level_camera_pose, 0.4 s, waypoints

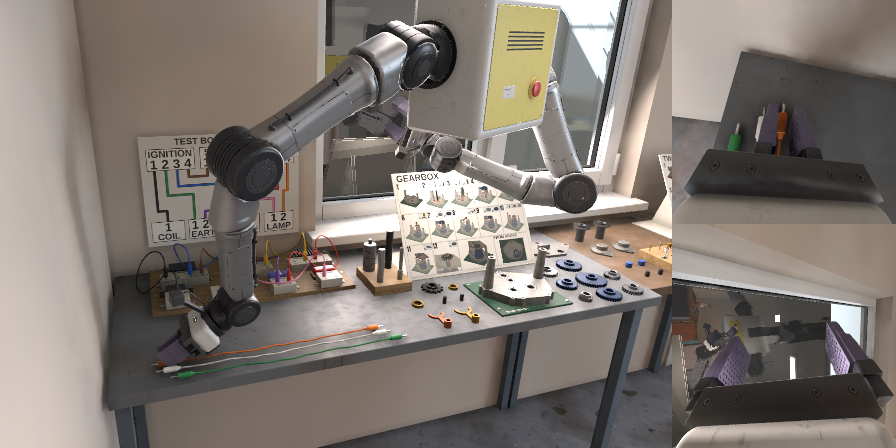R 165 226 1446, -75 -48 46, 10 -76 -64, 94. L -321 626 910, -79 54 -28, -34 0 94, 17. Base. Camera 1411, 1 35 94, 100 -3 0
R541557612425452546510424436094 L420657478421554472466500594017 B500500500

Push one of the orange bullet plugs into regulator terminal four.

R541557612424453545510424436094 L420658478421555472467500594000
